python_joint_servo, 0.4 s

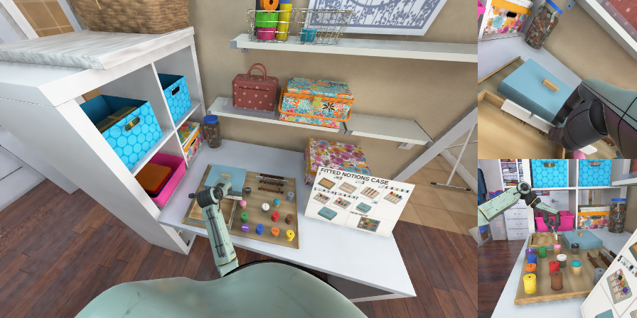R joints -55 5 111 -28 -82 34, 447 372 106, 12 -1 -99, 96 27 11, 0, tips 19 47 149, 22 66 150, 8 52 84, -13 49 75. Torso joints 656. Base. Head 33 46. Camera 98 43 878, 59 37 -72, 54 -84 0
arm.servo_j([-0.957, 0.080, 1.939, -0.484, -1.423, 0.598])
arm.gripper.move(0.000)
arm.move_thumb(0.019, 0.047, 0.149)
arm.move_index(0.022, 0.066, 0.150)
arm.move_middle(0.008, 0.052, 0.084)
arm.move_ring(-0.013, 0.049, 0.075)
torso.move(0.656)
base.move(0.000, 0.000, 0.000)
head.move(0.568, 0.801)

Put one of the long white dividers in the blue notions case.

arm.servo_j([-1.086, 0.090, 1.892, -0.547, -1.456, 0.718])
arm.gripper.move(0.001)
arm.move_thumb(0.020, 0.051, 0.147)
arm.move_index(0.023, 0.062, 0.149)
